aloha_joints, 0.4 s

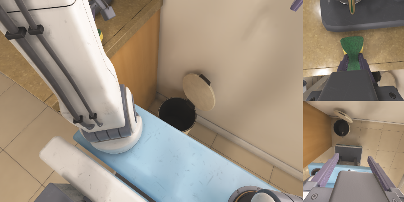R joints -21 0 85 0 95 21, 578 -68 1170, 0 0 -100, 0 -100 0, 80. L joints 43 -4 133 -24 39 64, 473 447 968, 0 35 -94, 100 0 0, 27. Torso joints 622. Camera 213 35 1343, 38 25 -89, 54 -84 0
[0.747, -0.067, 2.318, -0.412, 0.687, 1.115, 0.34, -0.374, -0.007, 1.484, 0.000, 1.664, 0.374, 1.00, 0.622]

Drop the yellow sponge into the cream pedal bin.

[0.654, -0.146, 2.246, -0.371, 0.854, 1.134, 0.17, -0.374, -0.006, 1.485, 0.000, 1.663, 0.374, 1.00, 0.622]
